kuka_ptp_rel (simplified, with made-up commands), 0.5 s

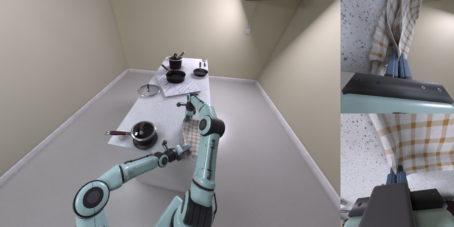R joints 64 31 27 61 -23 70 104, 325 -618 956, 9 1 -100, -58 81 -5, 7. L joints -27 69 41 97 -29 -2 -139, 177 -416 952, -19 -88 -44, -29 -37 88, 7. Torso joints 332. Camera 10 -61 1623, 48 -54 -69, -75 -67 0

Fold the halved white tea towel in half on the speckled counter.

R: PTP_REL {A1 -0.27, A2 3.02, A3 1.23, A4 -0.73, A5 -2.89, A6 -0.65, A7 1.20}
R: GRIP(7.4)
L: PTP_REL {A1 -0.01, A2 0.97, A3 -0.82, A4 -0.62, A5 2.37, A6 -0.13, A7 2.72}
L: GRIP(5.5)
